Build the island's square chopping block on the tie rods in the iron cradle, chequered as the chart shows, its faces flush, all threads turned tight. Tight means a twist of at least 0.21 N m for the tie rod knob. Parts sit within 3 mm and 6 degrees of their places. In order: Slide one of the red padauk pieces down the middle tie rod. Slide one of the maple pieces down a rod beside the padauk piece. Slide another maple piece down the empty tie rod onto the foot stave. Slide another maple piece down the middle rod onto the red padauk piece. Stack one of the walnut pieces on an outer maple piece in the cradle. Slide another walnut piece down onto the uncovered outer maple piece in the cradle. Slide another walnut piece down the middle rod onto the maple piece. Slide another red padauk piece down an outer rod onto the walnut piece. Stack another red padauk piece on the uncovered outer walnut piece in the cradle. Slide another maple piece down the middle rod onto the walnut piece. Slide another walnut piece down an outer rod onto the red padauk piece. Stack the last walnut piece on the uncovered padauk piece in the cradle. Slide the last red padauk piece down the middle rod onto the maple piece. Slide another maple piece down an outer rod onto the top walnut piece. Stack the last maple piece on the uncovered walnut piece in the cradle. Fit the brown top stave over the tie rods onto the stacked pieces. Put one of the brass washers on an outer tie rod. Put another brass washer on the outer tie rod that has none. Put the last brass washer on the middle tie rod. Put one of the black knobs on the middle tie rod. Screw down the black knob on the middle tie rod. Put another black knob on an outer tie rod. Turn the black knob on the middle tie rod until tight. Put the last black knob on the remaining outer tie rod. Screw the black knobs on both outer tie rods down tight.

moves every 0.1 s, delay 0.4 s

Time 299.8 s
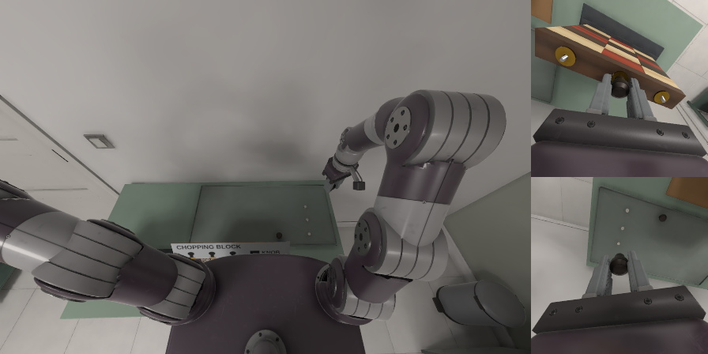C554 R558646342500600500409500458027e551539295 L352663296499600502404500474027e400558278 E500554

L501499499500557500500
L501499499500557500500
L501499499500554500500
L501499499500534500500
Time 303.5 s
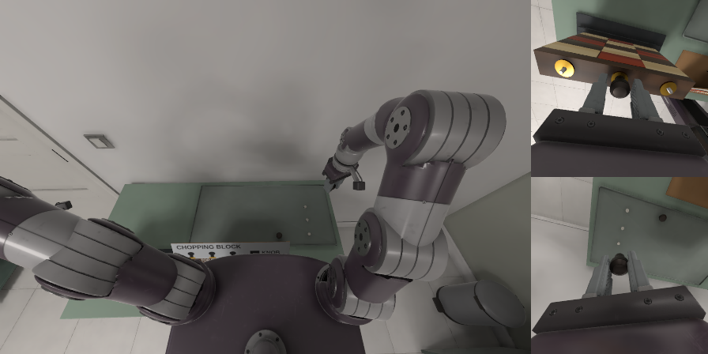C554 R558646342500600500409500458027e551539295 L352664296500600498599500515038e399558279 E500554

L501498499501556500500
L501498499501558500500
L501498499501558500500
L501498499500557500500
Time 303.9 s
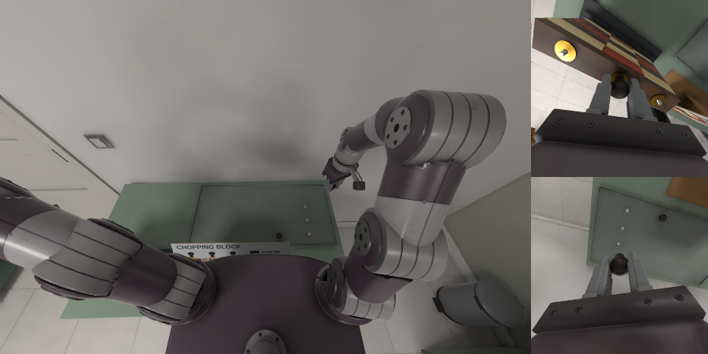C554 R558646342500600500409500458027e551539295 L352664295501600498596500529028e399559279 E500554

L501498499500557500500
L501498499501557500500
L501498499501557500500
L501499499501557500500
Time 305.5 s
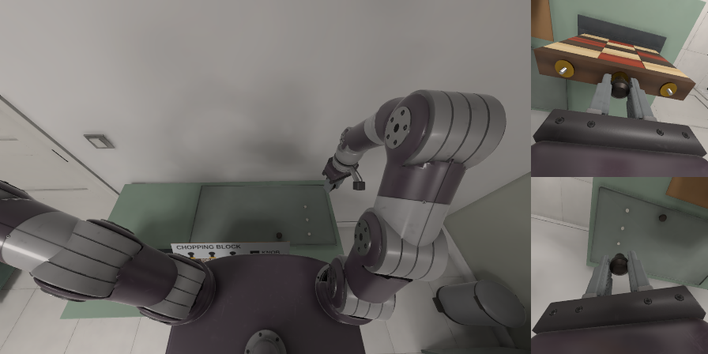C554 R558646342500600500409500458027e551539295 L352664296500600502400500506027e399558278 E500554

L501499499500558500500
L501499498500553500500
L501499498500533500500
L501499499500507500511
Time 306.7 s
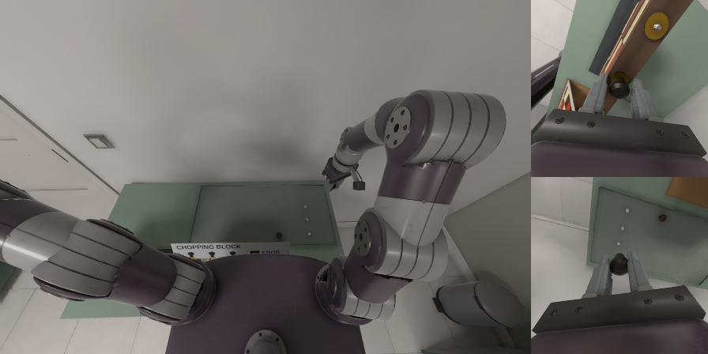C554 R558646342500600500409500458027e551539295 L352664296502600501464500593038e399559278 E500554

L501499499500443500500
L501499499500442500500
L501499499500442500500
L501499500500443500500
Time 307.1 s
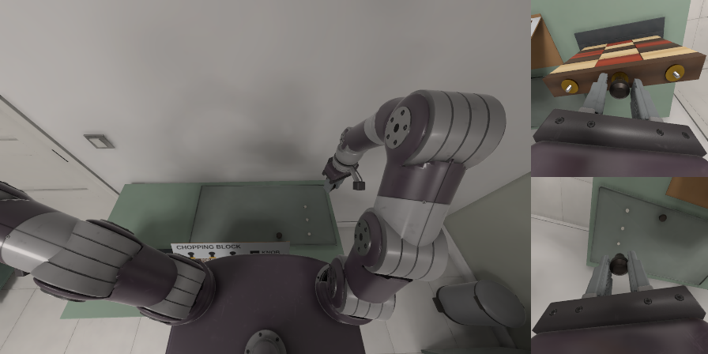C554 R558646342500600500409500458027e551539295 L352664295501600502402500522038e399558278 E500554

L501499500500443500500
L501499499499443500500
L501499499499443500500
L501499499500442500500
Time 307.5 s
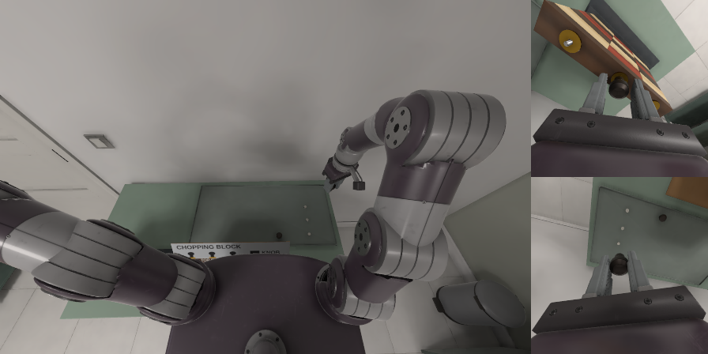C554 R558646342500600500409500458027e551539295 L352664295499600502415500448038e400558278 E500554

L501498499500443501500
L501498499500443501500
L501499499500443500500
L501499499500442500500
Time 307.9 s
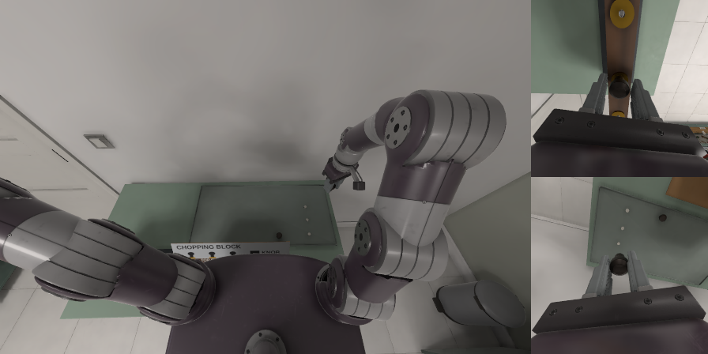C554 R558646342500600500409500458027e551539295 L352664296498600500497500400038e400558279 E500554

L501499499500442501500
L501499499500443501500
L501499499500443500500
L501499499500447500500
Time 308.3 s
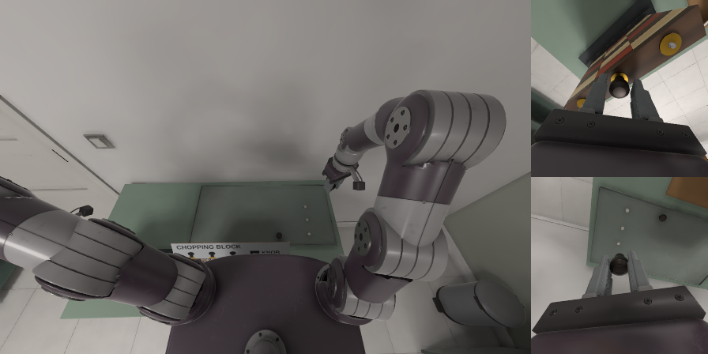C554 R558646342500600500409500458027e551539295 L352664296499600498574500433038e400558279 E500554

L501499499500467500500
L501499499500488500500
hold
hold
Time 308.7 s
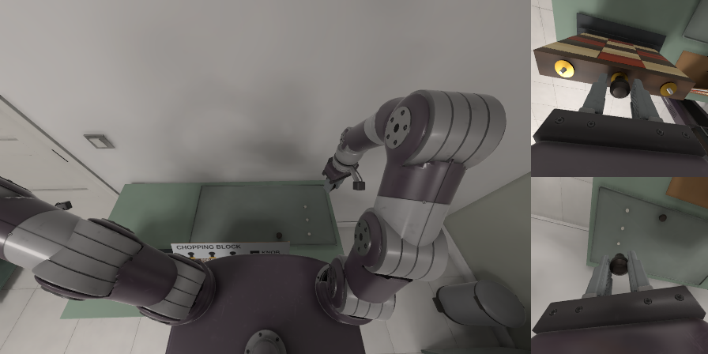C554 R558646342500600500409500458027e551539295 L352664296500600498599500515038e399559279 E500554

L502498499500525500461
L502499499500549500500
L501499499501557500500
L501499499501558500500
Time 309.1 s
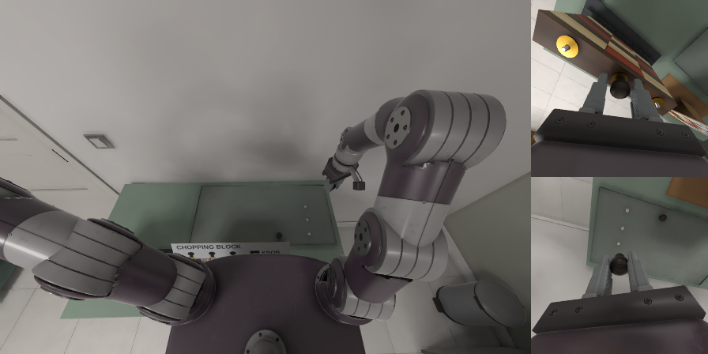C554 R558646342500600500409500458027e551539295 L352664296501600498590500544038e399559279 E500554

L501499499500558500500
L501499499500558500500
L501499499501557500500
L501499499501557500500
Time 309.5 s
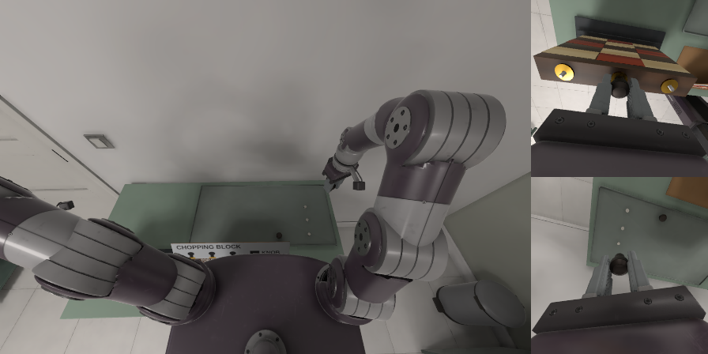C554 R558646342500600500409500458027e551539295 L352664296500600498599500487027e399558279 E500554

L501499499500557500500
L501499499500557500500
L501499499501557500500
L501499499501558500500
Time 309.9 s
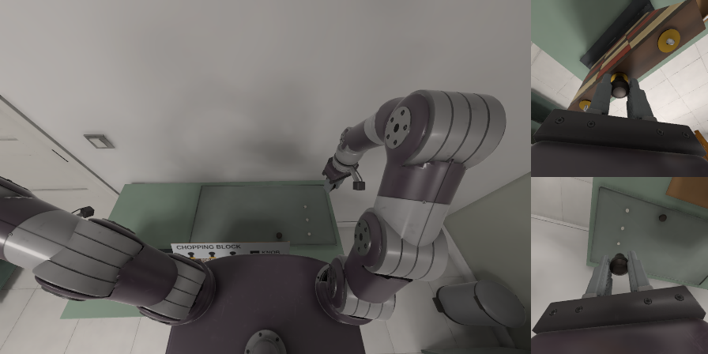C554 R558646342500600500409500458027e551539295 L352664296498600499562500421027e400558279 E500554

L501499499500558500500
L501499499500558500500
L502499498500558500500
L501499498500559500500
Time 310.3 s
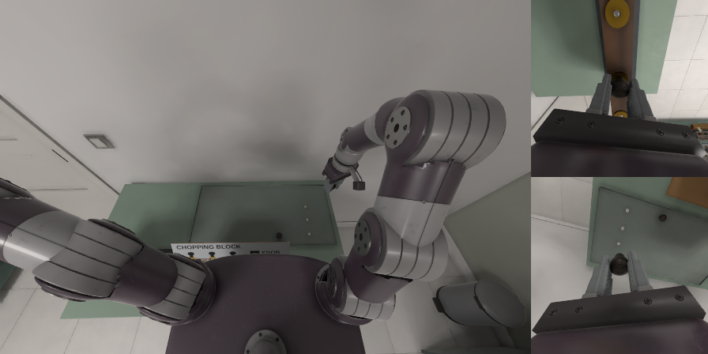C554 R558646342500600500409500458027e551539295 L352664296498600501469500405027e400558278 E500554

L501499499500558500500
L501499500500558500500
L501499500501558500500
L501499499501559500500
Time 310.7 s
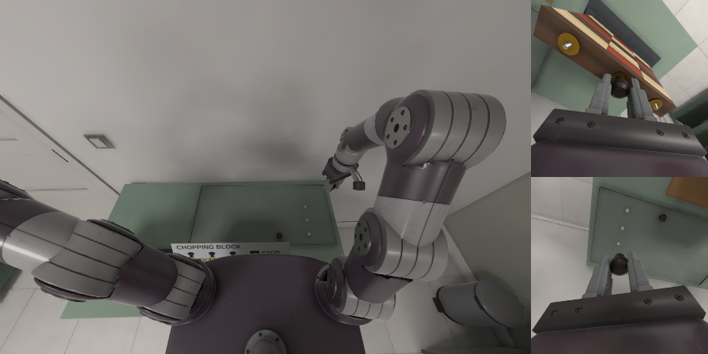C554 R558646342500600500409500458027e551539295 L352664295499600502407500463028e400558278 E500554

L501499499500559500500
L501499499500558500500
L501499499501558500500
L501499499501555500500
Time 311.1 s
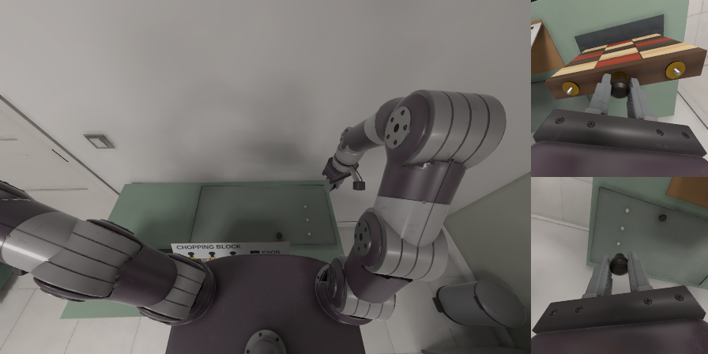C554 R558646342500600500409500458027e551539295 L352664296501600502412501547028e399558278 E500554

L501499499501534500500
hold
L501499498500502501500
hold
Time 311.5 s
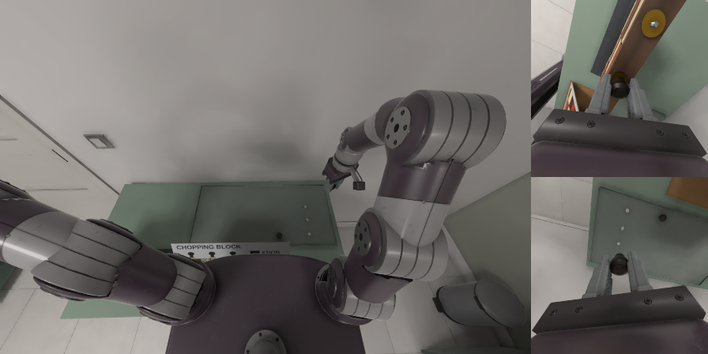C554 R558646342500600500409500458027e551539295 L352664296502600500481500598028e399559278 E500554

hold
L502499499500500500517
hold
hold
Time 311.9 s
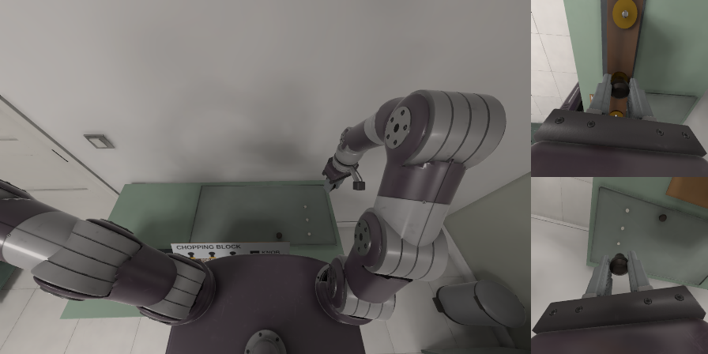C554 R558646342500600500409500458027e551539295 L352664296502600500510500600027e399559278 E500554

hold
hold
hold
L501499499500477500494
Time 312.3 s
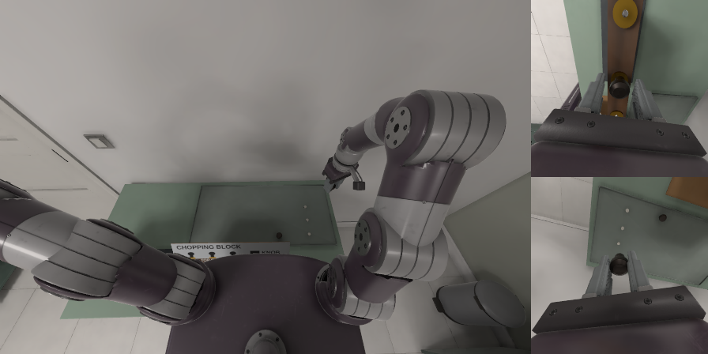C554 R558646342500600500409500458027e551539295 L352664296502600500510500599044e399559278 E500554

L501499499500453500500
L501498499500444500500
L501498499500444500500
L501499499499444500500
L501499499499444500500
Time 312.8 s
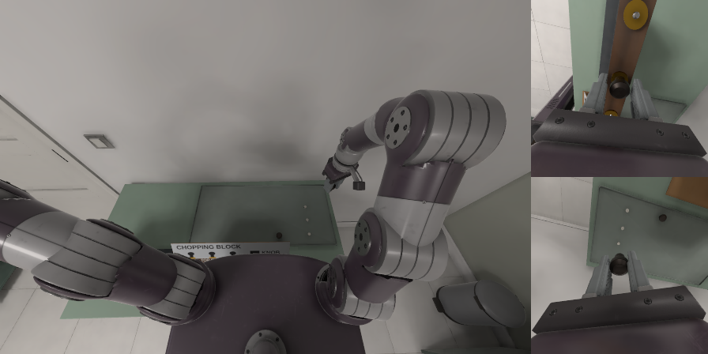C554 R558646342500600500409500458027e551539295 L352664296502600500486500599038e399559278 E500554

L501499499500445500500
L501499499500444500500
L501499499500443500500
L501499500500444500500
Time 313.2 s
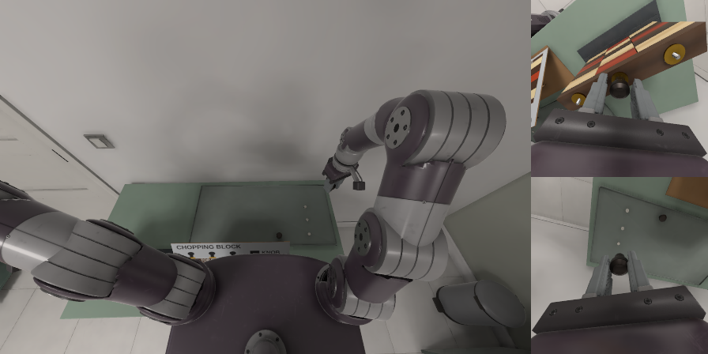C554 R558646342500600500409500458027e551539295 L352664296501600501416500554038e399559278 E500554

L501499500500445500500
L501499499499444500500
L501499499499444500500
L501499499500448500500
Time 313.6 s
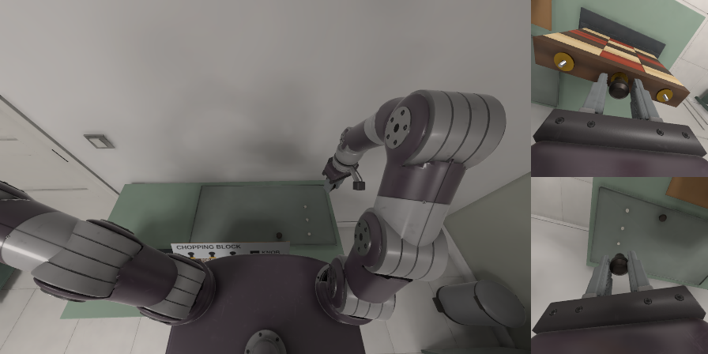C554 R558646342500600500409500458027e551539295 L352664295500600502404500471038e399558278 E500554

L502499499500467500500
L502499499500493500461
L501498499501523500500
L501498499501545500500
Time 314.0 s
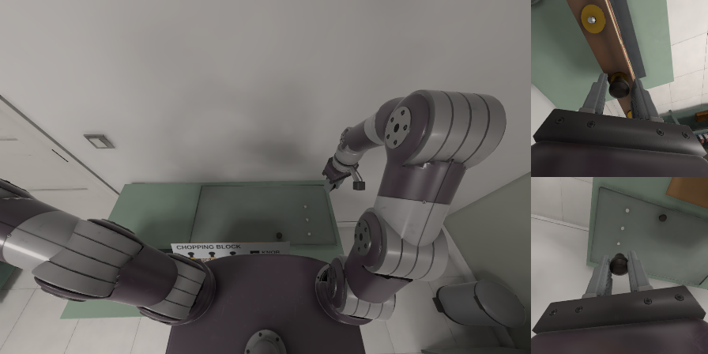C554 R558646342500600500409500458027e551539295 L352664296498600501457500410038e400558278 E500554

L501499499500555500500
L501499499500557500500
L501499499501557500500
L501499499501556500500
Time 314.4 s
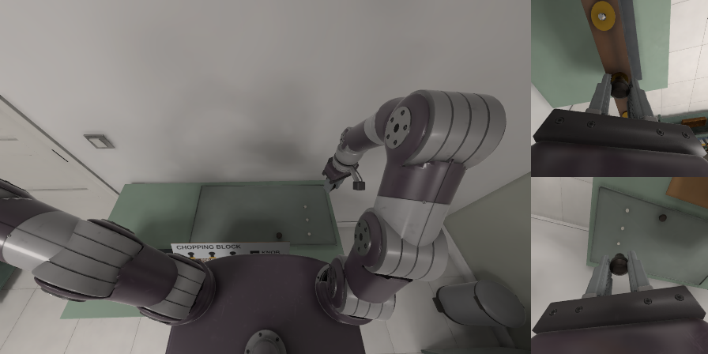C554 R558646342500600500409500458027e551539295 L352664296499600501453501412028e400558278 E500554

L501498499500557501500
L501498499500557501500
L501499499501557500500
L501499499501557500500
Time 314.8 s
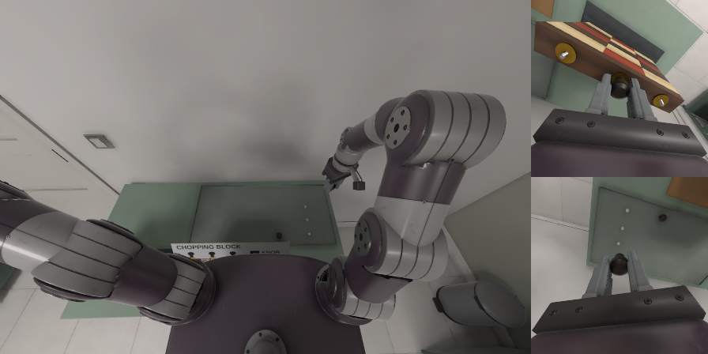C554 R558646342500600500409500458027e551539295 L352664296500600502403501477029e399558278 E500554

L501499499500557500500
L501499499500558501500
L501498499501557500500
L501498499501553500500
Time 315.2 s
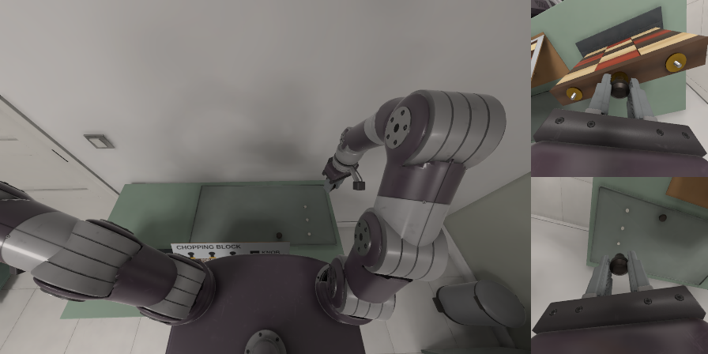C554 R558646342500600500409500458027e551539295 L352664296502600502419501559028e399559278 E500554

L501499499500533500500
L502499499500512500500
hold
hold
